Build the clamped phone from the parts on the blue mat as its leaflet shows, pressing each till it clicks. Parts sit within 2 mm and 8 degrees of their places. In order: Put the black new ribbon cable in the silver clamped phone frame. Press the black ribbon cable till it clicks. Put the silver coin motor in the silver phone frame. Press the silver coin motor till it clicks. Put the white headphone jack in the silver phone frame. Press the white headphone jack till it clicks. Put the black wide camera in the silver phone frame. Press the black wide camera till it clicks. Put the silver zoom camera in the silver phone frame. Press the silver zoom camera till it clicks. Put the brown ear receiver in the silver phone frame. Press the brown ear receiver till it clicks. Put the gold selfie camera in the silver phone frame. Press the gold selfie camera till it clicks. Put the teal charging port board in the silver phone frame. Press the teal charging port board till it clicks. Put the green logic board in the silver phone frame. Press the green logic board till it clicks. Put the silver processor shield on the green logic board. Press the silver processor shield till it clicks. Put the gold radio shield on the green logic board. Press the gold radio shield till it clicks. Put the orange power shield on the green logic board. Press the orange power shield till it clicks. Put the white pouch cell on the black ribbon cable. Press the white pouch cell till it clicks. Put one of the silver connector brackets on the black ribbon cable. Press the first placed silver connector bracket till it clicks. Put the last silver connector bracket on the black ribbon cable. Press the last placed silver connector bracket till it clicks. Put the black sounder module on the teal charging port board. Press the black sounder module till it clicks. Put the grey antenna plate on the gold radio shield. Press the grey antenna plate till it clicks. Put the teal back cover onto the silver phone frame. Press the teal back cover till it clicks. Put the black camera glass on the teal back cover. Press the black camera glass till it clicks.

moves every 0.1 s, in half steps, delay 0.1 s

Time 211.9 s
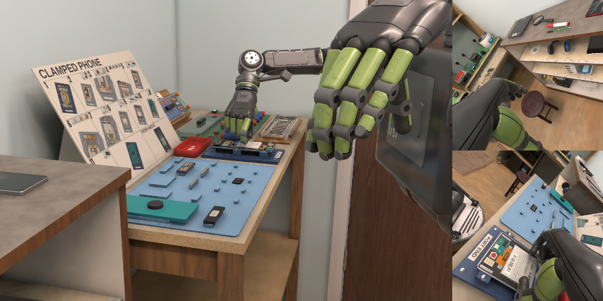C517 R516586560500600500474500403026t516519607i516575607m506544574r490540566l478539560e592536586 L533527358500600501581500558096t515512623i521394624m504394625r487393622l472396602e592518320

R461476430
R447488407t500499500
R443496396
R440498391e413484485 Le498500501
R439498389
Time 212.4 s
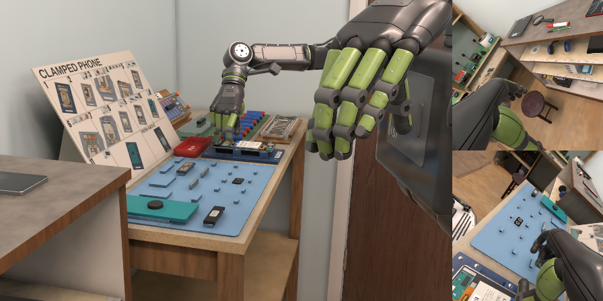C517 R505581541500600500474500403030t516516607i516578607m506544574r490540566l478539560e578535585 L533527358500600501581500558096t515512623i521394624m504394625r487393622l472396602e592518320

R438498391
R442502394
R445502402e413486459
R452504414e426488460
R464516435e444494465
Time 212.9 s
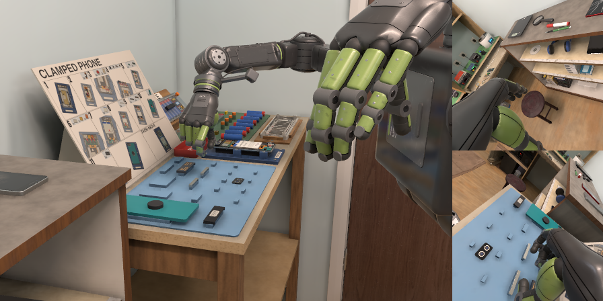C517 R489581511500600500474500403030t516516607i516578607m506544574r490540566l478539560e553530577 L532527358500600501581500558096t515512623i521394624m504394625r487393622l472396602e591518320

R477532456e461508475
R489534479e482512488
R498528494
R501514502
hold
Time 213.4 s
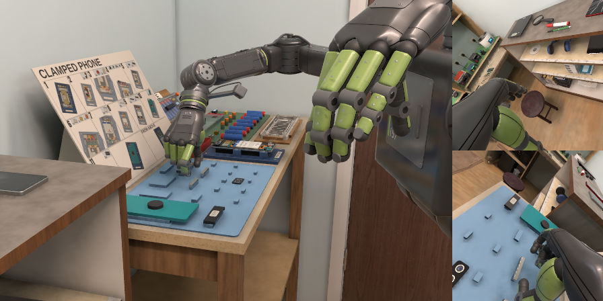C517 R483589500500600500474500403030t516516607i516578607m506544574r490540566l478539560e544531570 L532527358500600501581499558096t515512623i521394624m504394625r487393622l472396602e591518320

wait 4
R503498501
hold
hold
hold
R502506499
R504514498
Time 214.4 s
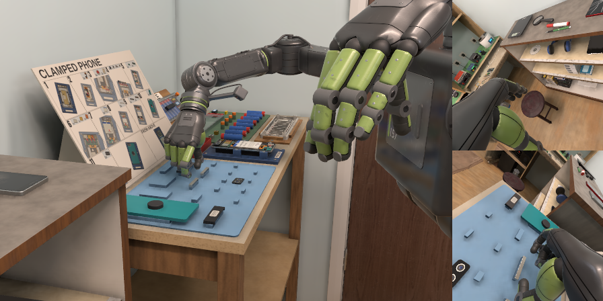C517 R483589501500600500474500403030t516516607i516578607m506544574r490540566l478539560e544532571 L532527358500600501581500558096t515512623i521394624m504394625r487393622l472396602e591518320

R503518497499502498500
R503518497
R502512499
R501506502
R501504502
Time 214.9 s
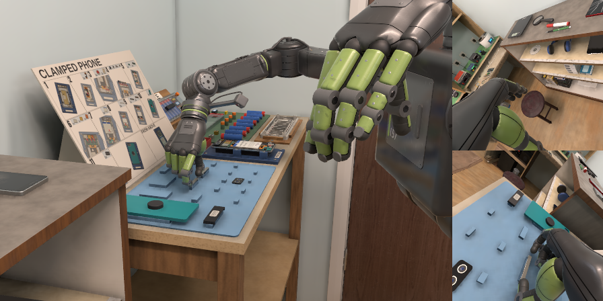C517 R483593500501600500473500404030t516516607i516578607m506544574r490540566l478539560e544533571 L532527358500600501581500558096t515512623i521394624m504394625r487393622l472396602e591518320

hold
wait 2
Rt501505499i500495500
hold
Ri501495500
Rt500501500i500499500
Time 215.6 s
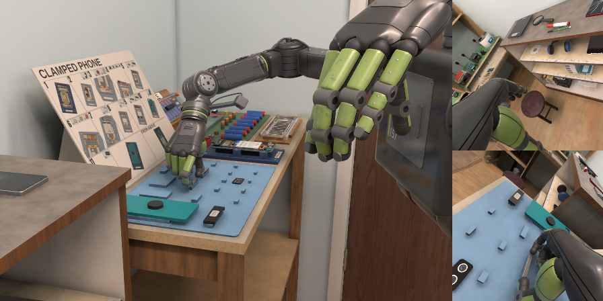C517 R483594500500600500473500404025t516519606i516575608m506544574r490540566l478539560e544534571 L532527358500600501581500558096t515512623i521394624m504394625r487393622l472396602e591518320

Ri500497499m500500499r500500499l500500499
Rt500502500m500500497r500500497l501500497
Rt500503499i501496499
Rm500500497r500500497
Rm500500497r500500497l500500498
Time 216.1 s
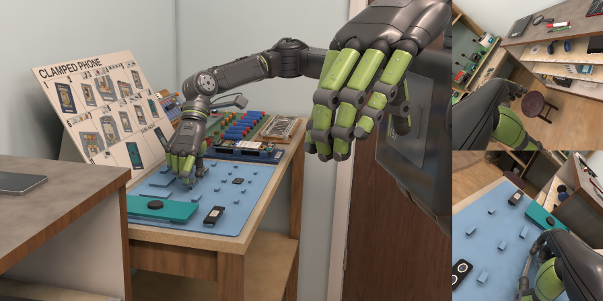C517 R483594500500600500473500404026t516519607i516575608m506544572r490540563l479539557e544534571 L532527358500600501581500558096t515512623i521394624m504394625r487393622l472396602e591518320

Rm500500497l500500498
hold
Ri500496499m500500497r500501498l500501498
R500488500
R501466502
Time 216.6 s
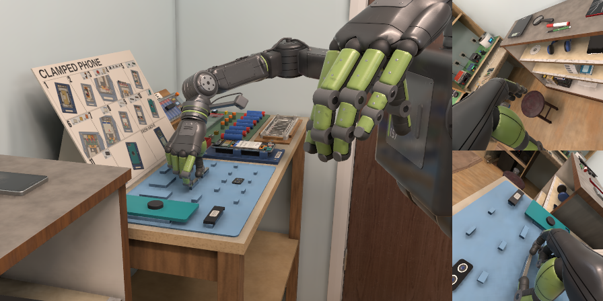C517 R483594500501600500473500404025t516519607i516575608m506544567r490541560l479540554e544534571 L532527358500600501581500558096t515512623i521394624m504394625r487393622l472396602e591518320

R511446515
R529436538
R550448566e570486542
R568474593e596500551
R578494606500498500500e613514550
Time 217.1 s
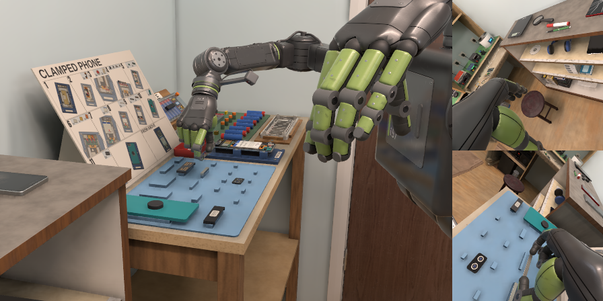C517 R491581510500600500473500404025t516519607i516575608m506544566r490541559l479540554e552530576 L532527358500600501581500558096t515512623i521394624m504394625r487393622l472396602e591518320

R581500609
R581500609
R579498610
R574500603
R570502598
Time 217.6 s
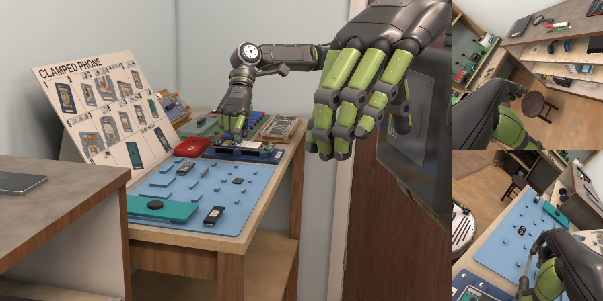C517 R513581540499600500474499403025t516519607i516575608m506544566r490541559l479540554e584535586 L533527358500600501581500558096t515512623i521394624m504394625r487393622l472396602e591518320

R560510583e574520495
R545520564
R526528541
R512532519
R502526506
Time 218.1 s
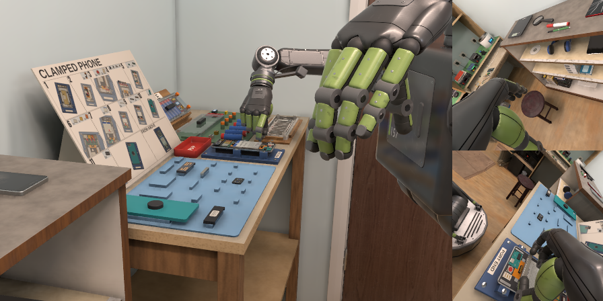C517 R526585558500600499474499403025t516519607i516575608m506544566r490541559l479540554e601539586 L533527358500600501581500558096t515512623i521394624m504394625r487393622l472396602e591518320

hold
hold
hold
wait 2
R495498498
hold
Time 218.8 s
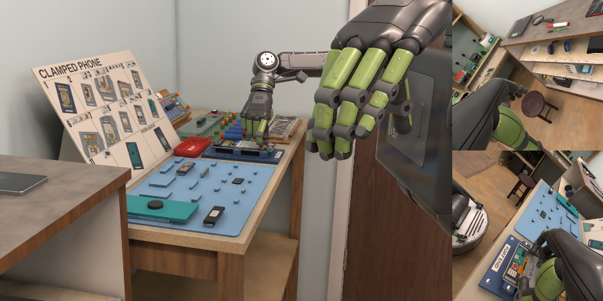C517 R526588558500600500474500403025t516519607i516575608m506544566r490541559l479540554e602539586 L533527358500600501581500558096t515512623i521394624m504394625r487393622l472396602e591518320

hold
R499500498
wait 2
R499502498500502500500
R499506498
R499508498500502500500
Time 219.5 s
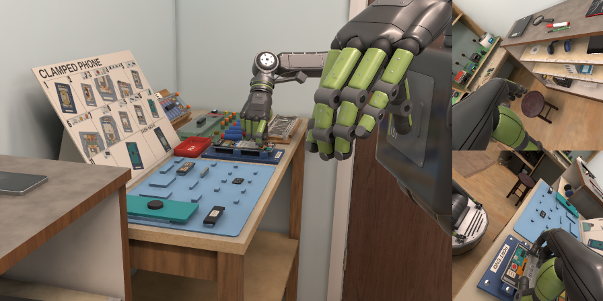C517 R526588558500600500473500404025t516519607i516575608m506544566r490541559l479540554e602538586 L533527358500600501581500558096t515512623i521394624m504394625r487393622l472396602e591518320

R500506500
hold
R499502498
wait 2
Rt500502499i501497499r500501500
Rt500501500i500499500r500501500
Rt499499500i500501500r500499500
Rt499498500i500502500r500499500
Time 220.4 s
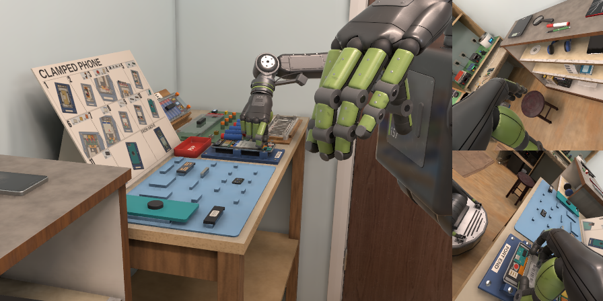C517 R526590558500600500473500404025t517519606i517575607m506544566r490542559l479540554e602538586 L533527358500600501581500558096t515512623i521394624m504394625r487393622l472396602e591518320

hold
Rt501499500
R498498501m500500504r500500502l500500502
R498494501t500499500m500500506r500500504l501498503
R497492499m500500506r500500504
R495492498r500500504l501499503
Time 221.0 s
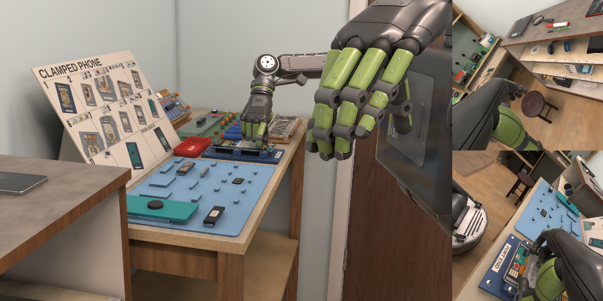C517 R526590558500600500473500404028t516517606i516577608m506544570r491540561l479539555e602538586 L533527358500600501581500558096t515512623i521394624m504394625r487393622l472396602e591518320

R495494498m500500502l500500502
hold
R497498499r499500501l500500501
hold
Rr500500501l500501501
Rt501505500i500495500
hold
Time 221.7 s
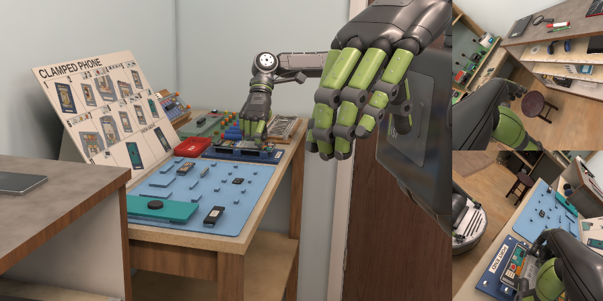C517 R525588557500600500473500404029t516517607i516577608m506544574r490540565l479538559e601538586 L533527358500600501581500558096t515512623i521394624m504394625r487393622l472396602e591518320

Ri500495500
Rt500503500
hold
Rt499498500i500499500
Rt500501499i501496499m500500499r500500499l500500499
Rt500500499i500499500m500500501r499500500l501500500
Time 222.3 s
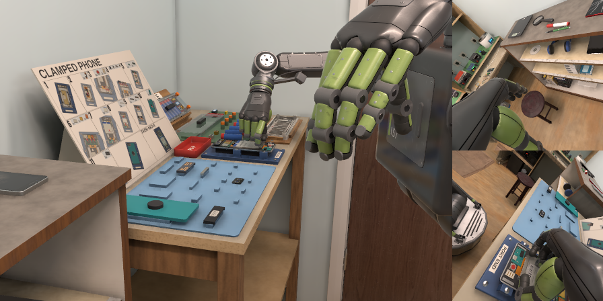C517 R525588557500600500473500404020t516522607i517571608m506544574r490540566l479539559e601538586 L533527358500600501581500558096t515512623i521394624m504394625r487393622l472396602e591518320

Rt501504499i501496499m500500499r500500499l500500499
Rt500500501i499502501m500500501r500500501l500500501
Rt500500501
R500502500
R500504500i500501500
R499508498
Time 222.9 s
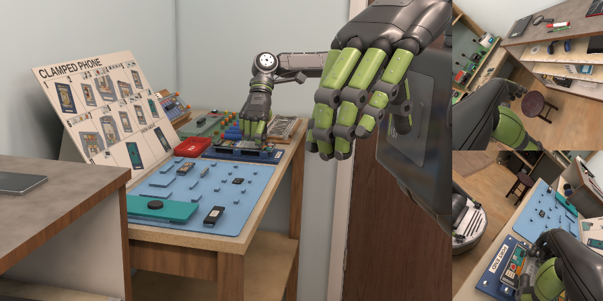C517 R525589557500600500473500404019t516523607i517570608m506544574r490540566l479539560e601538586 L533527358500600501581500558096t515512623i521394624m504394625r487393622l472396602e591518320

R497512499
R498516501
R498518501
R500518500
hold
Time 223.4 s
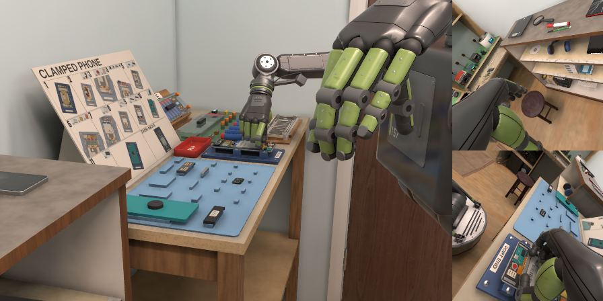C517 R525590557499600500472500404019t517523606i517570606m506544574r490540566l479539560e601538586 L533527358500600501581500558096t515512623i521394624m504394625r487393622l472396602e591518320

R500510500i499501502
R500502500
R500494500t501500501i500501503
R500486500
R497486499i499501501
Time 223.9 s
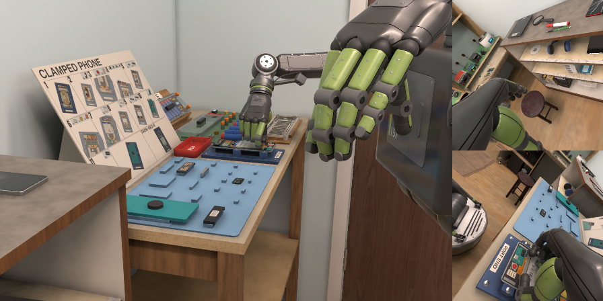C517 R525589558500600500473500404019t517523607i517570608m506544574r490540566l479539560e601538586 L533527358500600501581500558096t515512623i521394624m504394625r487393622l472396602e591518320

Ri500500499
hold
Ri500499499
R499496498t499495500i499505500
R496482495t498492500i499507499
R488468488
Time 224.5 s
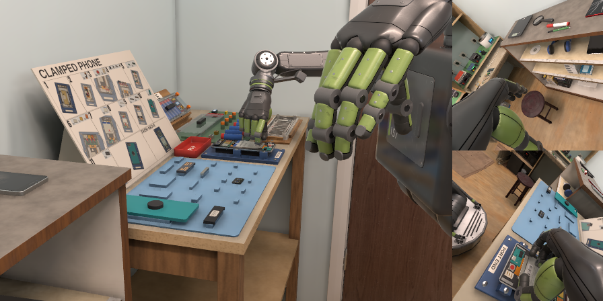C517 R525587557500600500473500404020t517522607i517572608m506544574r490540566l479539560e601538586 L533527358500600501581500558096t515512623i521394624m504394625r487393622l472396602e591518320

R466468467
R443476444t500499500i500501500
R427488425
R417496414500498500500
R414500411
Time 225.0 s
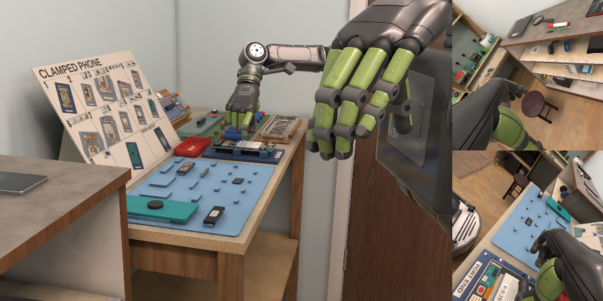C517 R514581546500600500473500404030t516516607i516578607m506544574r490540566l479539560e589536586 L533527358500600500581500558096t515512623i521394624m504394625r487393622l472396602e591518320

R415500412
R422500420e404482474
R433506431e417484473
R447516447501500502500e434488474
R465530463e455500480
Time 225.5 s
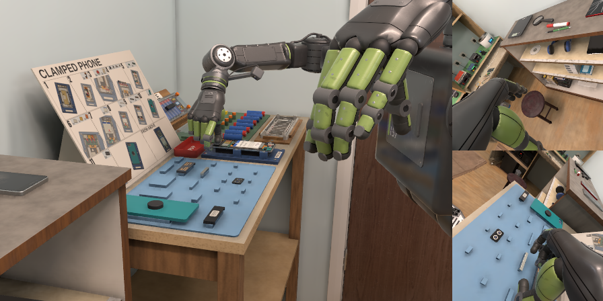C517 R492582524501600500474500403030t516516607i516578607m506544574r490540566l479539560e562531581 L532527358500600500581500558096t515512623i521394624m504394625r487393622l472396602e591518320

R481530482
R496526495
R500516500
hold
hold
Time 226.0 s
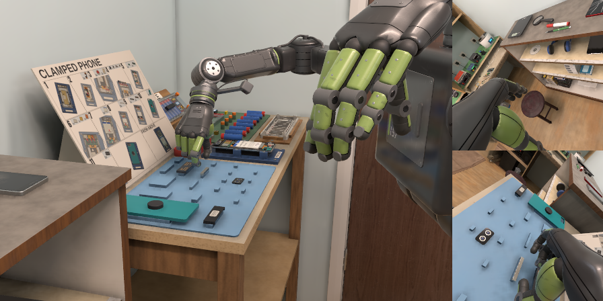C517 R487589518500600500474500403030t516516607i516578607m506544574r490540566l479539560e555532578 L532527358500600501581500558096t515512623i521394624m504394625r487393622l472396602e591518320

R503498501
hold
R504506500
R509514501
R509518501
